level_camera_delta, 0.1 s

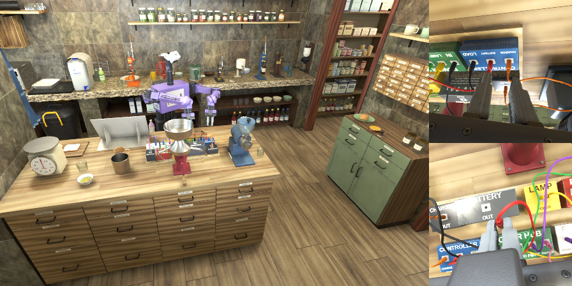R -182 909 1655, 9 90 -43, -98 0 -21, 10. L -24 963 1843, -5 85 -52, 100 0 -10, 27. Base. Camera 1128, 1 53 85, 100 -1 0

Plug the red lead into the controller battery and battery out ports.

R516508477485466494490 L521464520506497500500 B500500500
